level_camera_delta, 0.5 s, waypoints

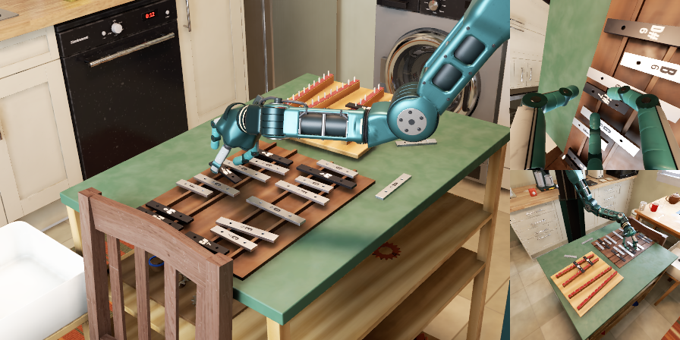R -105 743 1406, -37 83 42, 48 56 -68, 50, tips 0 -37 153, 27 15 153, -28 16 153. Base. Camera 802, -2 48 87, 100 5 0

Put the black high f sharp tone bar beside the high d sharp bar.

R500502500501500501469t500517498i483490496m519489496 B500500500
